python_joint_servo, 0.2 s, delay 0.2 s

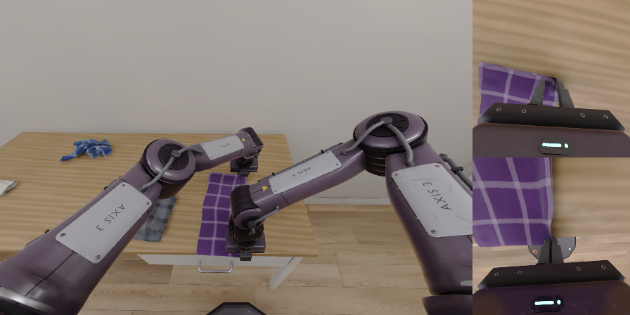R joints 94 11 -122 113 -59 -8 9, 325 -27 842, 0 0 -100, -1 -100 0, 3. L joints 84 -15 -126 34 -55 11 -30, 652 -32 850, 28 0 -96, 1 -100 0, 25. Torso joints 764. Base. Head 0 45. Camera 139 -1 1477, 70 0 -71, 0 -100 0
right.servo_j([1.641, 0.194, -2.138, 1.971, -1.032, -0.142, 0.153])
right.gripper.move(0.003)
left.servo_j([1.474, -0.256, -2.207, 0.589, -0.958, 0.192, -0.530])
left.gripper.move(0.025)
torso.move(0.764)
base.move(0.000, 0.000, 0.000)
head.move(-0.002, 0.786)

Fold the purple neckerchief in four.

right.gripper.move(0.004)
left.servo_j([1.573, -0.097, -2.061, 0.852, -1.061, 0.133, -0.376])
left.gripper.move(0.030)
head.move(-0.001, 0.786)
